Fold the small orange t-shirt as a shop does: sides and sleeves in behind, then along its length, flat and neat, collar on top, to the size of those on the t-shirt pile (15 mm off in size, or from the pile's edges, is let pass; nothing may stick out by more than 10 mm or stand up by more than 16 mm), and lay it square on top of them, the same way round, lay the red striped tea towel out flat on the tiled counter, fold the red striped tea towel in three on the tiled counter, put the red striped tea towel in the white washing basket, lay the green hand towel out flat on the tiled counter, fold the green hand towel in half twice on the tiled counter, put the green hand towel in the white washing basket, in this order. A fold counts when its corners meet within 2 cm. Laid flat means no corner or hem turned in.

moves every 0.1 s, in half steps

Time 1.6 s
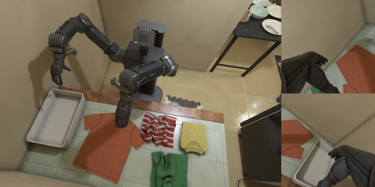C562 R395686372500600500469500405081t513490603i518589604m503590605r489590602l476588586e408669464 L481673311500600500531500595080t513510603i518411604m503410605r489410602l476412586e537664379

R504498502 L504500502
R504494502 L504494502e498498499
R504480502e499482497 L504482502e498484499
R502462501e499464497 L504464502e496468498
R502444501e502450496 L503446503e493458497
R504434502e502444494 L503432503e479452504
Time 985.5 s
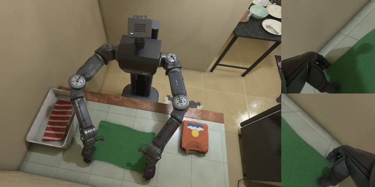C562 R430758277500600502479502402051t513508605i518571605m503572605r489572602l478568593e410697368 L513758256500600502521498598051t512492605i517429605m503428605r489428602l477426592e561702339

Rt500501499i500497500m500499500r500495500l499501499
Rt500507499i500494500m500498500r500493500l499499498 Lt500499499i500503500m500501500r500505500l500504500
Rt500512499i500492500m500496500l499498498 Lt501494499i500505500m500502500r500506500l500506500
Rt500509500m500496500r500495500l499496498 L499506502498500499500t501488499i500508500m500504500r500506500l500506500
R500506500i500496500m500496500r500495500l499497499 L500506500t501491500m500505500r500505500l500505500
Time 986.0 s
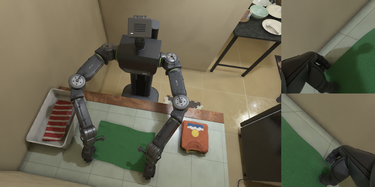C562 R430759277500600502479502402039t513514604i518564605m503568605r489564602l477565592e410697368 L513759256500600502521498598042t513487604i517435605m503431605r489434602l477433592e561702339

Rt500503500m500496500r500494500l500495500 Lt500494500r500505500l500505500
Ri500498500 Li500503500m500504500r500506500l500505500
Rm500498500r500497500l500497500 Ll500504500
Rt500502500m500498500r500498500l500498500 Lt500498500m500502500r500503500
Rl500498500 Lm500502500r500502500l500502500
Rr500498500 Lr500502500l500502500
hold
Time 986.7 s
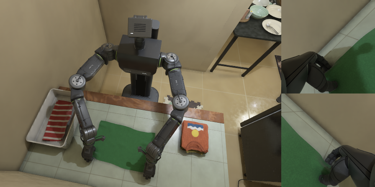C562 R430759277500600502479502402036t512513604i518561605m503563605r489557602l477559592e410697368 L513759256500600502521498598036t513486604i517439605m503437605r490442602l477440592e560702339

R499506502t501511498i500495499m500497499l500499500 Lt501488498i500505499m500503499
R500506504t502524495i500488498m500494499 L500506504t502476494i500512497m500506498r500501500
R500506504t504535487i499482495m500490497l500499500 Lt503465488i500518495m500510498l500501500
R500506504t504530488i499484495m500490498r500497500l500497500 L501506507500500500500t503471488i500516495m500510498r500503500l500503500
R501504507t502519491i500486495m500491498r500494500l500495500 L503502508i500514496m501509498r500505500l500506500
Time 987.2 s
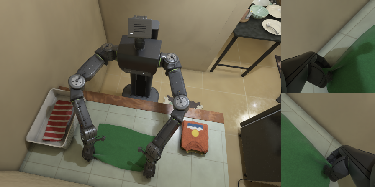C562 R430759277500600502479502402003t514536599i517551603m503553603r489555602l477557592e409697368 L513759256500600502521498598002t514463599i518448603m503447603r490445602l477443592e561702339

R502502510501500498500t502517492m500493499l500495500 L502502510t503483492i499515495m501507499r500506500l500506500
R502504510t502518491i500484495m500493499r500495500l500495500 L502504510503500499500i499516495m500507499r500505500l500505500
R503504508503500499500t502519490i499483494m501492498r500496500l500496500 L502504510t503482491i499518494m500508498r500504500l500504500
R501506507t501520489i498482493r500496500l500496500 L502506510t503481489i499519493m500508497r500504500l500504500
R503506508t501521488i498481493m501491497r500497500l500496500 Lt503480489i498519493m500509497r500504500l501504500
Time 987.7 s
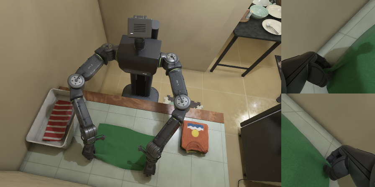C562 R431759278501600502479502402001t515537600i516551604m504550604r489547602l477549592e408696369 L514759258500600502521498598001t514463600i518449605m503449604r489452603l476451592e563701339

R501506509 L501506509503502499500t503479489
R499508508503500499500m500492497r500498500 L502506510t503479488i499520492m501509497
R501508509t502522488i502480492m500491497r500498500l500498500 Lt504478488i500521492m501509497r500502500l500502499
R501508509 L503506508503500499500m501510496
R501506509504500502500t503523487i502479492r500498500 L501506509t503477487i498522491r500502500
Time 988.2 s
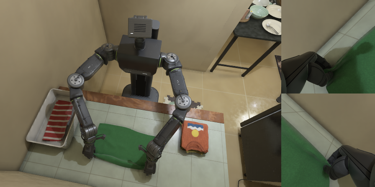C562 R431759279501600503479503402000t514537601i514551605m503548604r489545602l476546592e408696369 L514759258500600503522497598001t514463601i519449606m503450605r489455603l477454591e564701340

Rm501491496l500499500 Lm501511496l500501500
Rt502524486i502478491l500499500 Lt503476486
Rt501525486m501491496r500498500l500498500 Lt502475486m500511495r500501500
Ri499478490 Lm500511495l500501500
Ri500477490m501491496 Lr500501499
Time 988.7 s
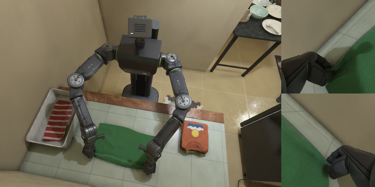C562 R431759280501600503479504402000t516537601i516551606m503547605r489542602l476544592e408696369 L514759259501600503521497598001t515463601i520450606m504450606r489457603l477455591e564701340

R499506502t502525485 Lt502474485i496522490m500512494l500501500
Rm500490495l500499500 Lr500501500
Rr500499500 L501506503
Li498523490l500501500
Ri498476490
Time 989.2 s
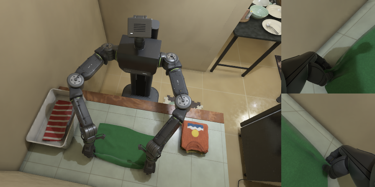C562 R431759280501600504479504402000t517537602i519550606m502546604r489541602l476543592e408696369 L514759259500600504522496598000t513463602i518450606m502451606r489458602l477456591e564701340

Rt500526485 Lr500501500
R501506503m502491496
R500498504498500499500t501527484i499476489r500499500l501499500 L503498503499500497500
R499490506 L502490505498500499500t503473484
R502482510496500500500i499475489l500499500 L503480508496500500500m502512494
